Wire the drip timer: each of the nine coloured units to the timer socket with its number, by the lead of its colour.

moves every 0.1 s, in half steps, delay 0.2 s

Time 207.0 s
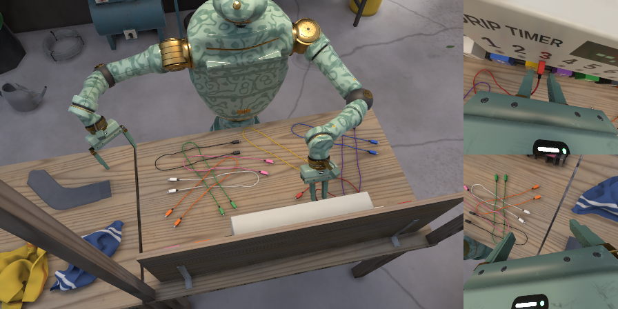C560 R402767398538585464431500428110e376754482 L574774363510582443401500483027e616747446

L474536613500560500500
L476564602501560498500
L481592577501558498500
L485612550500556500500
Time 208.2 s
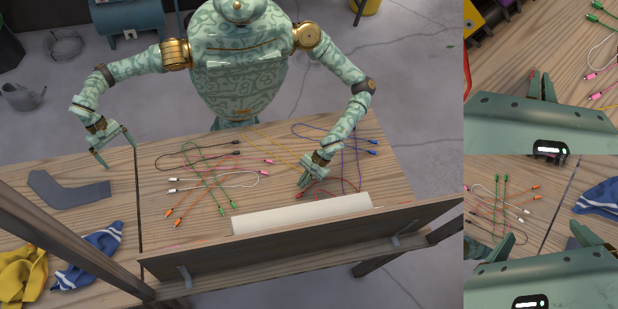C560 R403767398538585464431500428110e376754482 L568816389457582462434500575005e627764472

L502502494500500500500
L501500498500500500529
hold
hold
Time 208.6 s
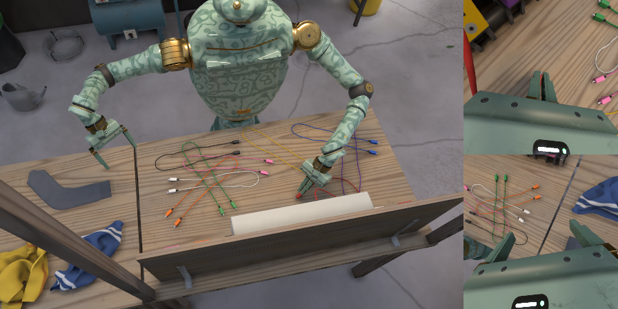C560 R403767398538585464431500428110e376754482 L568818386457582462434500575005e626765470

hold
hold
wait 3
L501530506500506500494
L503560509500510500500
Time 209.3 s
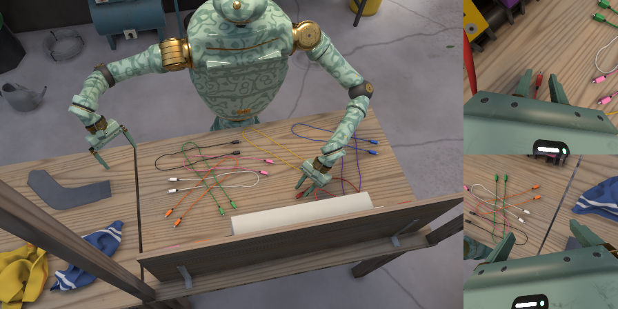C560 R403767398538585464431500428110e376754482 L568818387457582462434500575034e626765470

L502560508
L501540503
L501524503
L499512502
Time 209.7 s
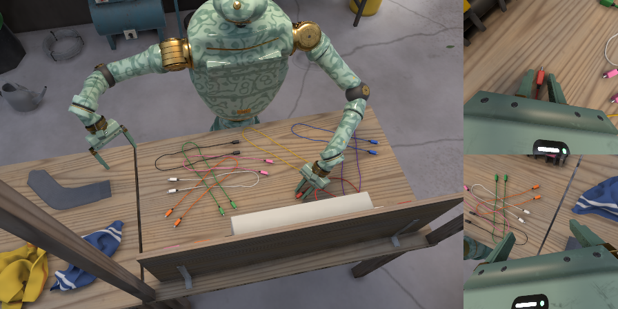C560 R403767398538585464431500428110e376754482 L568829388455582464438500578028e624769471

hold
hold
L502500501500500500472
hold
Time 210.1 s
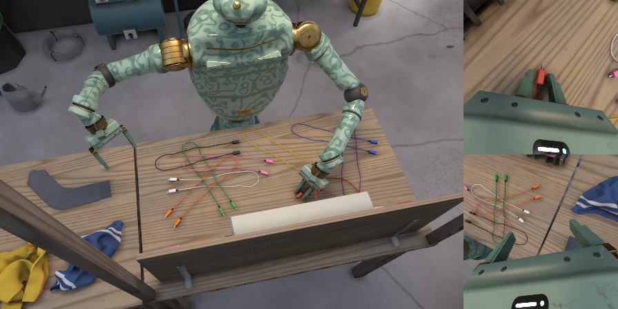C560 R403767398538585464431500428110e376754482 L568830388455582464437500578028e623770471

hold
hold
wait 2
L505478503
L510454507
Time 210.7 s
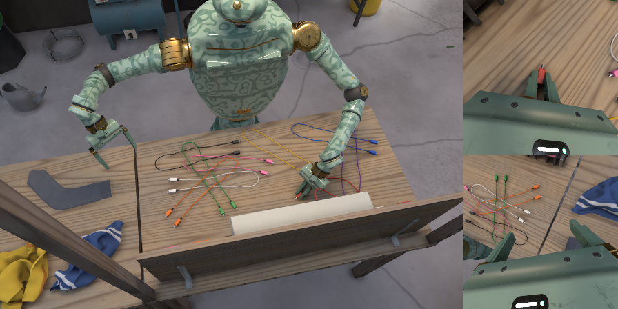C560 R403767398538585464431500428110e376754482 L569830388455582464438500578012e623770471

L515428510
L517408514500498500500
L521394512500490500500
L523388506502484501500
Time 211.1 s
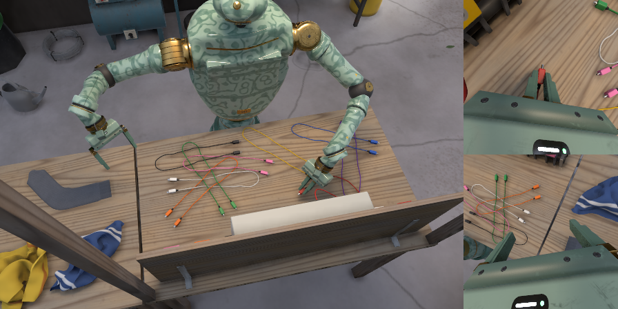C560 R403767398538585464431500428110e376754482 L572816390456582463437500577012e629763474

L528382502502480501500
L533382501500476500500
L543384500500472500500
L553392500502472501500
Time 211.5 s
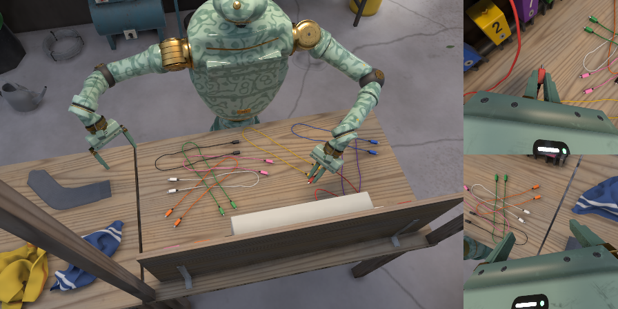C560 R403767398538585464431500428110e376754482 L578792391462582457426501567012e636751476

L572404501502472501500
L588422502500472500500
L605446502500472500500
L617466502500472500500
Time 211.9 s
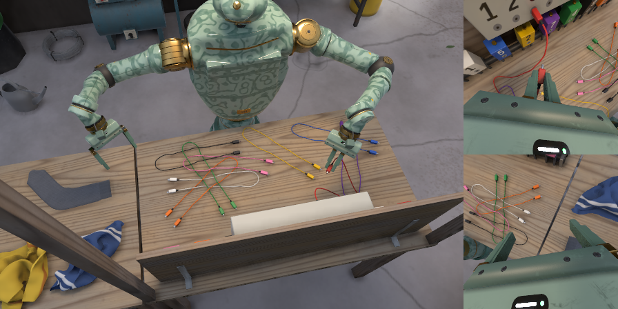C560 R403767398538585464431500428110e376754482 L592772391471582451413500550012e641740481

L620482502500474500500
L623490501498474499500
L621500503498474499500
L620510502500472500500
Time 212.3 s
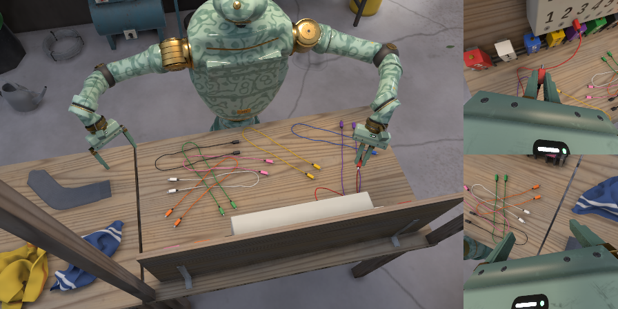C560 R403767398538585464431500428110e376754482 L614767391480582446406500534012e643736488

L613534502501472498500
L601558501501470498500
L578586503499470497500
L555604501498470499500
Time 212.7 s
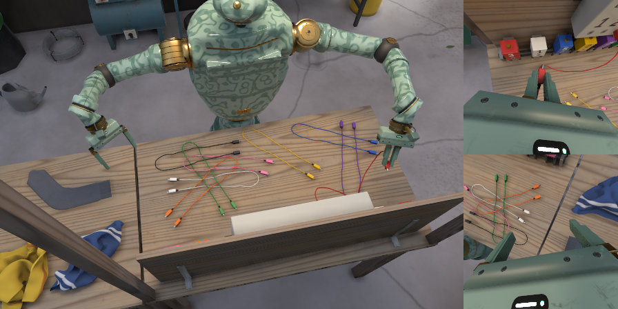C560 R403767398538585464431500428110e376754482 L641774391493582444401500512012e644735494

L536614498500472500500e496522492
L524616493500476500500e492532483
L522608481498478499500
L519600472500480500500
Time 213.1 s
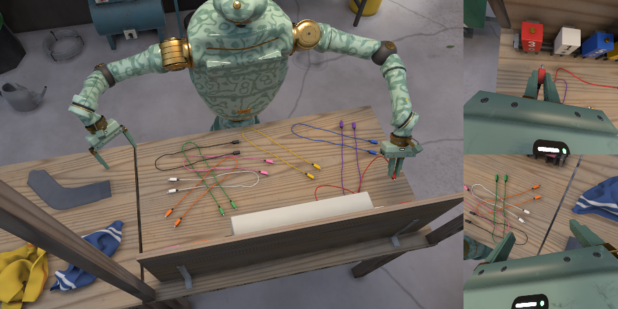C560 R403767398538585464431500428110e376754482 L651796391505582443400500492012e643740493

L513572467500486500500
L504544469501492498500
L500520478501496498500
L499510487498498499500
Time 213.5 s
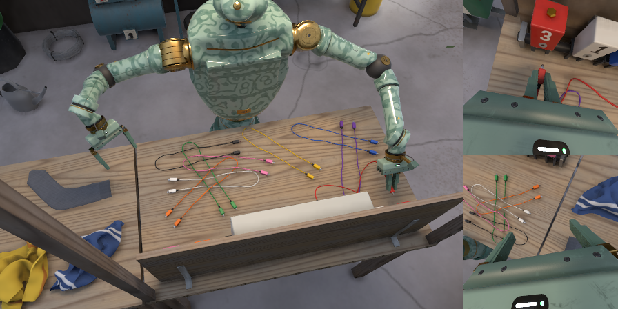C560 R403767398538585464431500428110e376754482 L655812385511582444402500481012e640749485

L499504494
hold
hold
hold
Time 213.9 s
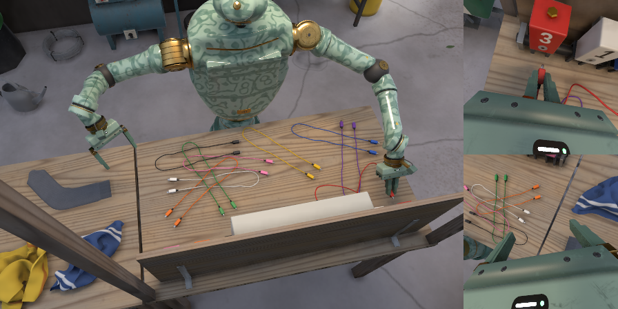C560 R403767398538585464431500428110e376754482 L655813383512582444402501480012e639750483

hold
L505498489502498501500
L510496478
L514496473
L514498473
L509500477
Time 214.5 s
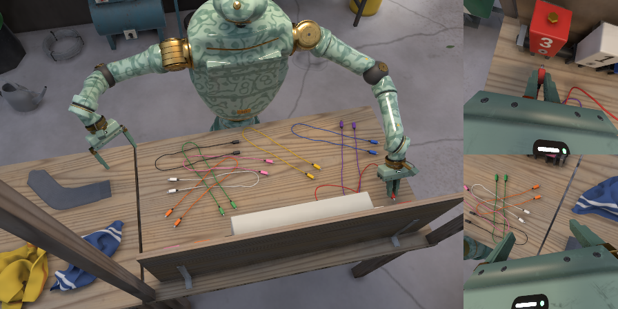C560 R403767398538585464431500428110e376754482 L656813381512582444402500479012e638751480

L506502480
L505502479
L505500479
L505500479
